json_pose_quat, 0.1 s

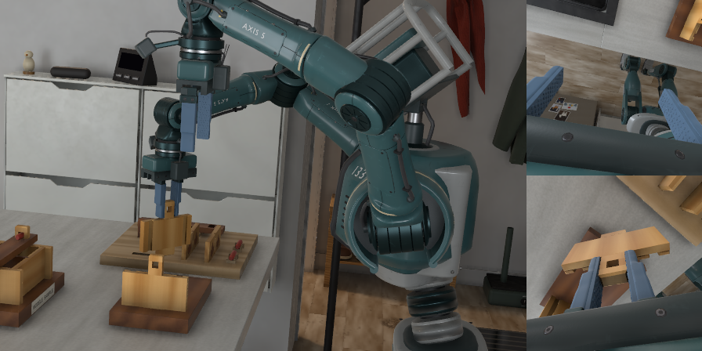R 517 -116 1070, 1 0 -100, -65 -76 0, 26. L 378 335 1313, 0 0 -100, 0 -100 0, 110. Base. Camera 125 1651 1545, 11 -97 -21, -99 -12 7
{"right": {"position": [0.517, -0.116, 1.070], "rotation": [0.001, 0.939, -0.345, 0.003], "gripper": 0.026}, "left": {"position": [0.378, 0.335, 1.313], "rotation": [0.000, 1.000, 0.000, 0.001], "gripper": 0.110}, "base": [0.000, 0.000, 0.000]}

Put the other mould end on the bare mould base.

{"right": {"position": [0.507, -0.093, 1.068], "rotation": [-0.001, 0.876, -0.483, 0.003], "gripper": 0.000}}
